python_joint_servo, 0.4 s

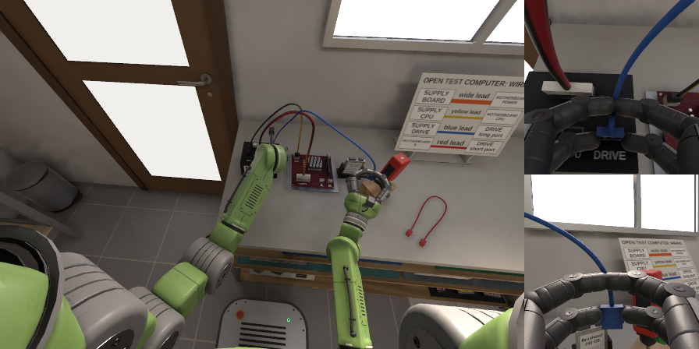R joints 0 -33 19 106 52 31 18, 510 -296 1067, 88 -39 26, -41 -91 -1, 0, tips 19 -9 129, 18 0 130, -18 17 130, -18 -18 130. L joints -24 -1 44 65 139 78 -87, 662 21 960, 72 0 -69, 1 -100 0, 0, tips 18 9 131, 18 -5 132, -18 -18 130, -18 17 129. Torso joints 752. Base. Camera 102 6 1589, 58 5 -81, 9 -100 0
right.servo_j([0.001, -0.580, 0.339, 1.851, 0.913, 0.543, 0.322])
right.gripper.move(0.000)
right.move_thumb(0.019, -0.009, 0.129)
right.move_index(0.018, 0.000, 0.130)
right.move_middle(-0.018, 0.017, 0.130)
right.move_ring(-0.018, -0.018, 0.130)
left.servo_j([-0.416, -0.020, 0.771, 1.141, 2.430, 1.361, -1.514])
left.gripper.move(0.000)
left.move_thumb(0.018, 0.009, 0.131)
left.move_index(0.018, -0.005, 0.132)
left.move_middle(-0.018, -0.018, 0.130)
left.move_ring(-0.018, 0.017, 0.129)
torso.move(0.752)
base.move(0.000, 0.000, 0.000)

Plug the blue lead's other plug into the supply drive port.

right.servo_j([0.002, -0.576, 0.341, 1.846, 0.917, 0.540, 0.320])
right.move_thumb(0.019, 0.008, 0.117)
right.move_index(0.018, -0.026, 0.106)
right.move_middle(-0.018, -0.011, 0.110)
right.move_ring(-0.018, 0.011, 0.109)
left.servo_j([-0.415, 0.000, 0.740, 1.116, 2.441, 1.321, -1.487])
left.move_thumb(0.018, -0.009, 0.115)
left.move_index(0.018, 0.025, 0.104)
left.move_middle(-0.018, 0.011, 0.110)
left.move_ring(-0.018, -0.010, 0.110)
